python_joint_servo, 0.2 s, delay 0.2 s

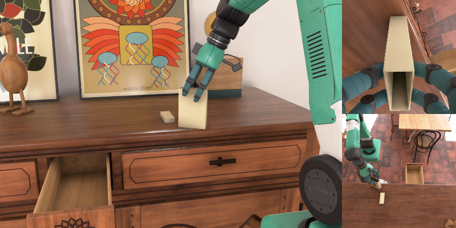R joints 83 13 98 25 57 -159, 205 -460 1282, 38 -19 -91, 43 90 -1, 21, tips 18 -18 146, 18 19 146, -18 19 146, -18 -18 146. Torso joints 925. Camera 450 426 1480, -19 -94 -27, -98 20 0
arm.servo_j([1.450, 0.225, 1.719, 0.434, 0.995, -2.779])
arm.gripper.move(0.021)
arm.move_thumb(0.018, -0.018, 0.146)
arm.move_index(0.018, 0.019, 0.146)
arm.move_middle(-0.018, 0.019, 0.146)
arm.move_ring(-0.018, -0.018, 0.146)
torso.move(0.925)

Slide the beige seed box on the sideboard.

arm.servo_j([1.476, 0.218, 1.697, 0.407, 0.979, -2.653])
arm.gripper.move(0.006)
arm.move_thumb(0.018, -0.010, 0.143)
arm.move_index(0.018, 0.007, 0.142)
arm.move_middle(-0.018, 0.007, 0.142)
arm.move_ring(-0.018, -0.007, 0.142)
